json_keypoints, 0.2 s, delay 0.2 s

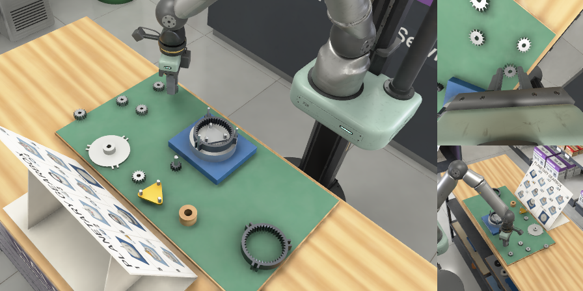R 422 -288 65, 0 0 -100, -82 -58 0, 32. Camera 1027 360 866, -51 -40 -76, -68 73 8
{"arm": {"points": [422.1, -288.0, 185.3, 443.3, -273.3, 65.3, 400.8, -303.3, 65.3]}}

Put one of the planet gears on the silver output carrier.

{"arm": {"points": [447.5, -225.9, 250.3, 454.9, -219.3, 130.3, 439.2, -232.0, 130.3]}}
